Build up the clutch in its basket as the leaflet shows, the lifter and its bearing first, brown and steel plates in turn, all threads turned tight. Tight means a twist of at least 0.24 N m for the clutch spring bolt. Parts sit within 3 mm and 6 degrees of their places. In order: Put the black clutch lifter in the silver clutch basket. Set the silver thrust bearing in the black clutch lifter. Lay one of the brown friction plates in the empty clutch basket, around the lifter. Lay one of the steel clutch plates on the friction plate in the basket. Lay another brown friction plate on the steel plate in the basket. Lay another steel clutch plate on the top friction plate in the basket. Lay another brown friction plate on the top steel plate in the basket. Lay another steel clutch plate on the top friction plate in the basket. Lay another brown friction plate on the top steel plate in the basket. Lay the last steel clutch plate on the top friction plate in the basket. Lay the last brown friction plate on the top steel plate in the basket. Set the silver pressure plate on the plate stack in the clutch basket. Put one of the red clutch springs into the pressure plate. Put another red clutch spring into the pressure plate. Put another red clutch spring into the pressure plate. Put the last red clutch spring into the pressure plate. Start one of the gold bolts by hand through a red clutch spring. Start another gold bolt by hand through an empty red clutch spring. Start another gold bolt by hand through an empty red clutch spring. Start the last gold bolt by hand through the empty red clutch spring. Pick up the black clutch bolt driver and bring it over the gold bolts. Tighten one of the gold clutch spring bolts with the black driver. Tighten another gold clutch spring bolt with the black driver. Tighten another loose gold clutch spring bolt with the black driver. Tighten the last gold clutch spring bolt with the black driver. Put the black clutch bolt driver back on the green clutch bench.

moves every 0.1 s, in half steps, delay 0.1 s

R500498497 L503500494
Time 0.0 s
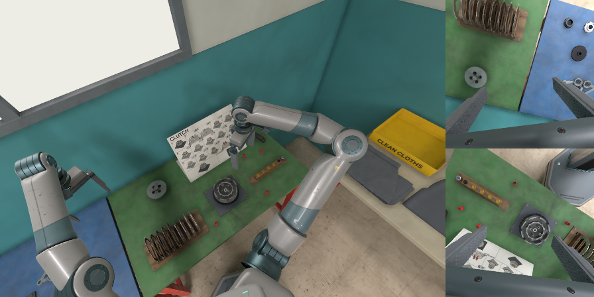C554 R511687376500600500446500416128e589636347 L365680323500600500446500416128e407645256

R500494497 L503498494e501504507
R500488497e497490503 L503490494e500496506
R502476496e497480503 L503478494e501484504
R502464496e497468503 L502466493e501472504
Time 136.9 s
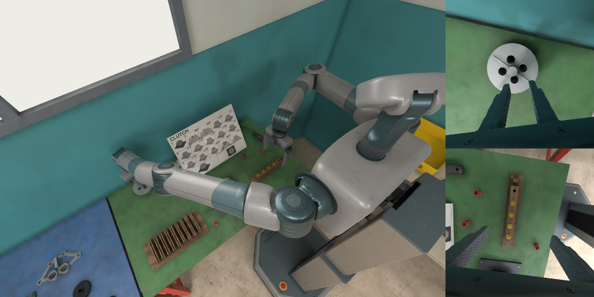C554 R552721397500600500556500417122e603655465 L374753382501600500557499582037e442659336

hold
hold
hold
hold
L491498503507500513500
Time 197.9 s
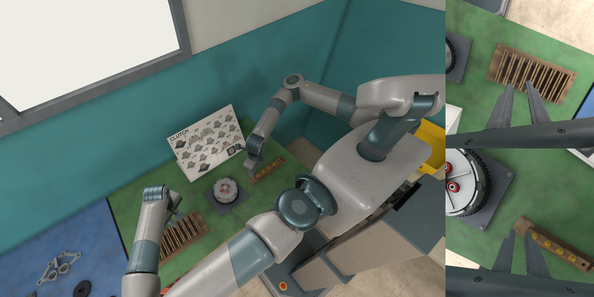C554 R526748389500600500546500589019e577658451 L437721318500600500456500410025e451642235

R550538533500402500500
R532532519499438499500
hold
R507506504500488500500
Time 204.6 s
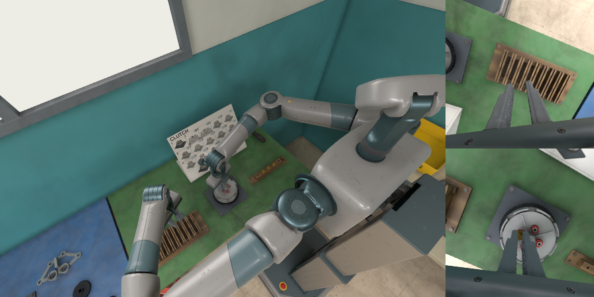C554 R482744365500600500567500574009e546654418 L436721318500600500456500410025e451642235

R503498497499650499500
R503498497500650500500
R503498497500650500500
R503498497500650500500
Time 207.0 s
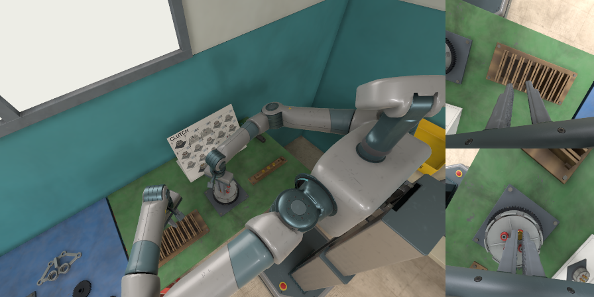C554 R482744365500600499412500547009e549669418 L436721318500600500456500410025e451642235

hold
R504498502501500499510
hold
hold
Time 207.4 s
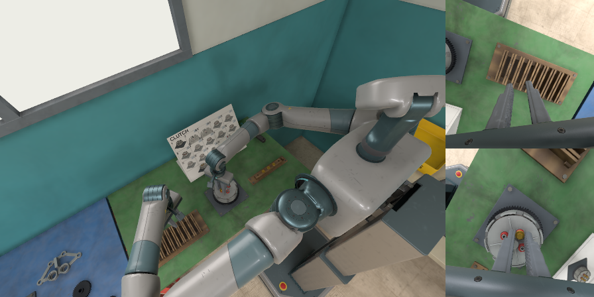C554 R483744365500600500412501548019e549669418 L437721318500600500456500410025e451642235

hold
hold
hold
R507476502500486503500
R514458506499470501500
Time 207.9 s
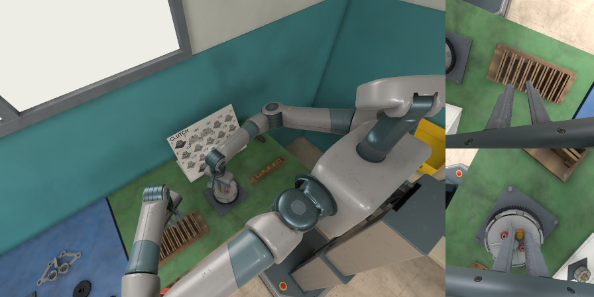C554 R483744365501600500412501548019e549669418 L437721318500600500456500410025e451642235

R528460515499436501500
R540478522500404500500e516472537
R550496527500378500500e521474543
R554504531500366500500e524474546
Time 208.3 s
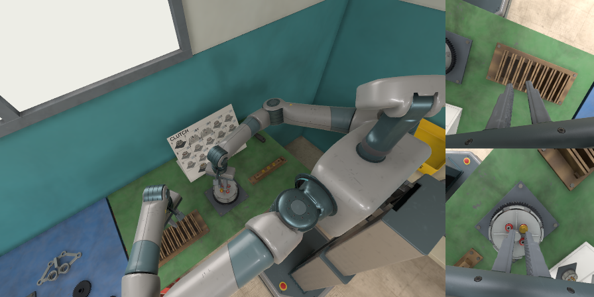C554 R486739367500600500402500522019e551666422 L437721318500600500456500410025e451642235

R557508532500362500500
R557508532500360500500
R557510532500360500500
R557508532500360500500
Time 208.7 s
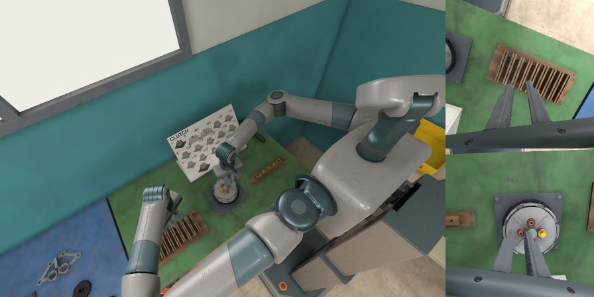C554 R494740372500600500413500450019e556662430 L437721318500600500456500410025e451642235

R557510532500360500500e528478539
R556510533501360499500
R556510533501360499500
R557508532501360499500
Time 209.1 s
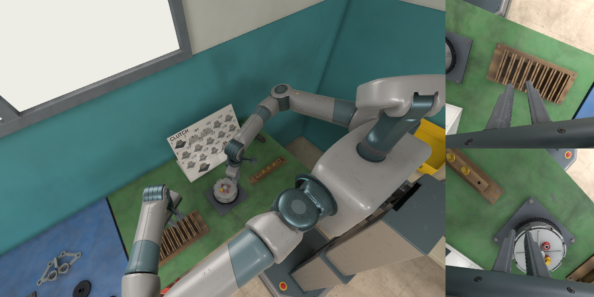C554 R503742377500600500472500404019e561659437 L437721318500600500456500410025e451642235

R557508532500360500500
R557508532500360500500e531472536
R557510534500360500500
R557510532500360500500
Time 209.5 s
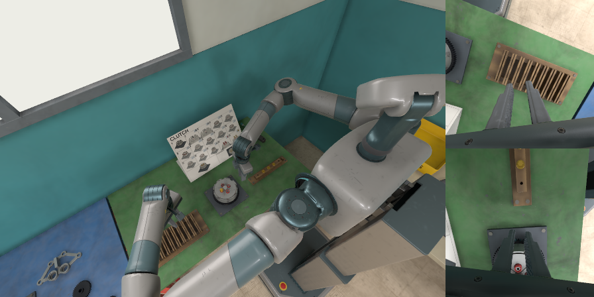C554 R511744382500600500547500412019e567656443 L437721318500600500456500410025e451642235

R557510532499360499500
R557508532500360500500
R557510532500360500500
R556508533500360500500e529470525
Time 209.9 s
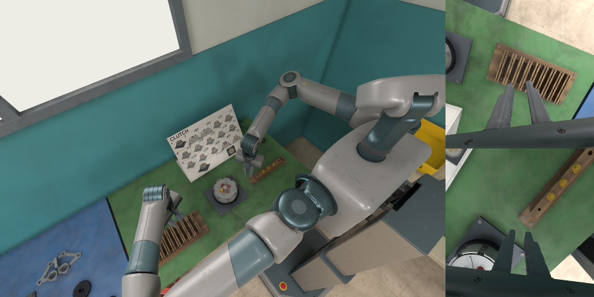C554 R520745386500600499595500469019e572651449 L437721318500600500456500410025e451642235

R556508533500360500500e529462525
R556508533500360500500
R557510532500360500500
R557510532500360500500
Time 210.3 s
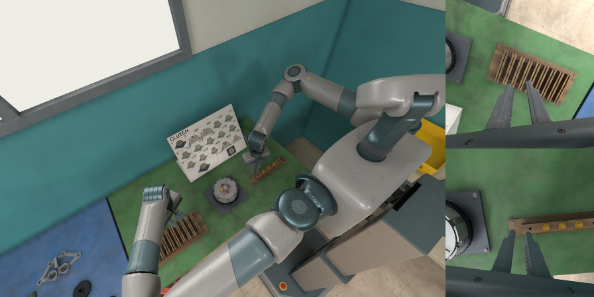C554 R528747392500600500590500544019e577646453 L437721318500600500456500410025e451642235

R557510532500360500500
R554512531500364500500
R547522527500382500500
R538530520500406500500
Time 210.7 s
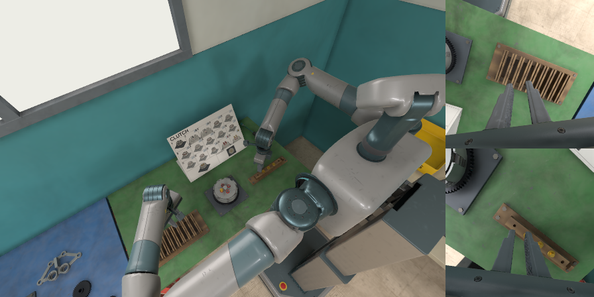C554 R537749397500600500534500594019e583641456 L437721318500600500456500410025e451642235

R525528512500442500500
R514518506500470500500
hold
hold
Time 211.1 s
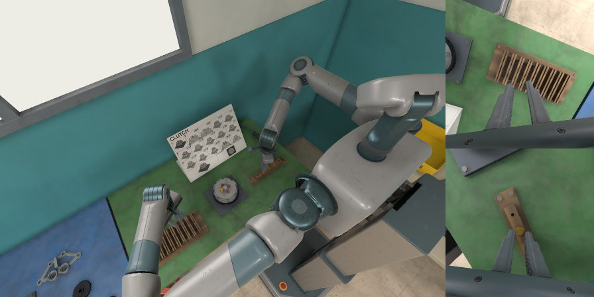C554 R542753399500600500494500600019e585641458 L437721318500600500456500410025e451642235

hold
hold
R501512499
R500526497
R502536496
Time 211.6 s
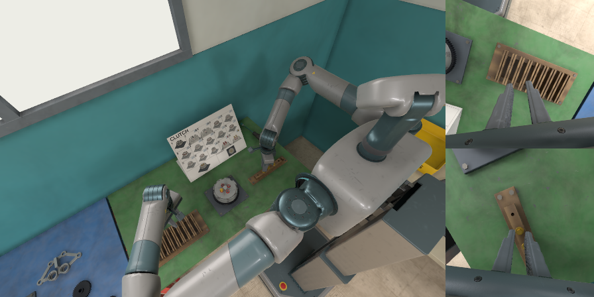C554 R542754399500600500492500600019e585642458 L437721318500600500456500410025e451642235

R502536496
R503524497
hold
hold
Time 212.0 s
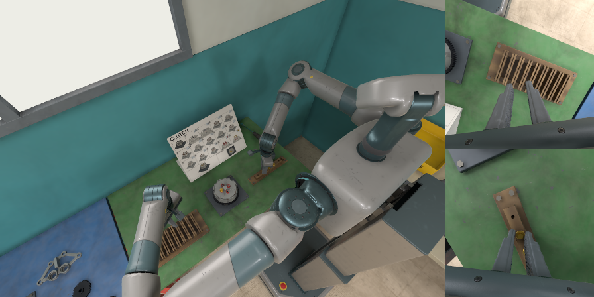C554 R542760399500600500492500600019e584646457 L436721318500600500456500410025e451642235

R503500500500500500481
hold
hold
hold
